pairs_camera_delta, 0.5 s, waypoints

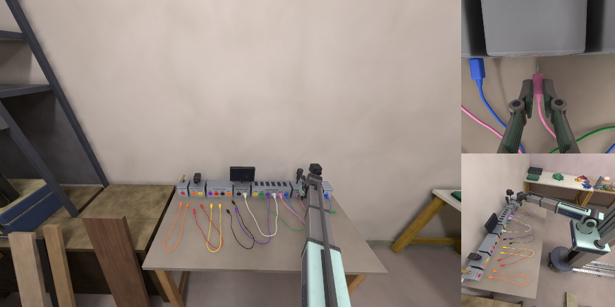R 467 301 1068, 1 66 75, 100 1 -1, 13. Base. Camera 1691, 0 -86 -50

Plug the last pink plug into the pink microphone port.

position x=+0 y=-6 z=+9 rotation rx=+0.1 ry=+0.1 rz=+0.1 grip=-13 | base forward=+0 left=+0 turn_left=+0.0
